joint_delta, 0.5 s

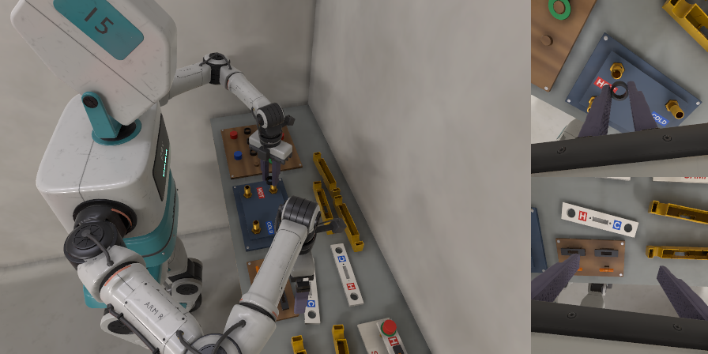R joints 91 51 -87 111 -88 93 -119, 426 -217 167, 0 0 -100, 0 -100 0, 128. L joints 75 47 -83 113 -101 91 -67, 413 194 86, 0 0 -100, 75 -66 -1, 27. Torso joints 388. Base. Camera 325 -643 991, 6 68 -73, 99 -10 -2

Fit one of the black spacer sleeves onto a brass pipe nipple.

R500500500500500500500500 L502282486363475507579474
